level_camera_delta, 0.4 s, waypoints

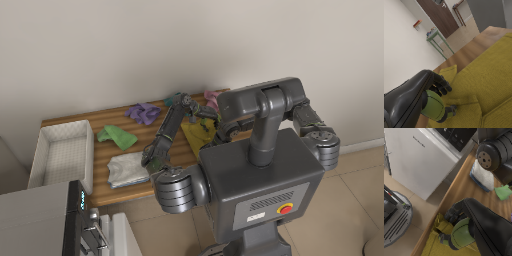R 51 940 703, 17 98 5, -96 18 -22, 32, tips 15 23 125, 21 70 126, 4 70 125, -13 70 122, -28 72 109. L 61 938 938, 13 99 2, -97 13 -23, 31, tips 15 -24 124, 21 -70 125, 4 -70 125, -13 -71 122, -28 -72 109. Base. Camera 1863, -2 71 71, 100 3 0

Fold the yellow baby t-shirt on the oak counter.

R515497504499500501499t500500500i500500500m500501501r500501501l500500500 L518496503500500501499t500500500i500500500r501500500l500500500 B500500500
